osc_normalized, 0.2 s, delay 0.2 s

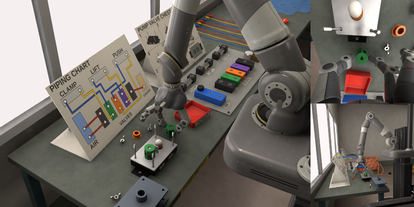R 432 -98 829, 0 0 -100, 100 -9 0, 36, tips 0 -32 176, 30 110 168, 0 27 178, -30 111 168. Camera 7 796 1671, 39 -70 -60, -88 -48 0

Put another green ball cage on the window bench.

[0.001, 0.067, 0.199, 0.000, 0.000, 0.000, 0.39, 0.000, 0.000, 0.000, 0.000, 0.049, -0.032, 0.000, 0.009, 0.000, 0.000, 0.057, -0.046]
